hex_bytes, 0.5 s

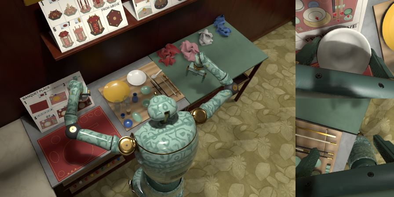R 384 1398 1073, 0 100 1, 89 1 -46, 110. L -414 1460 947, -3 94 33, 100 0 9, 93. Base. Camera 1627, 3 84 54, 100 -3 0

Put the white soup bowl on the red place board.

80080080080080080000080080080080080080045D7ED85582B
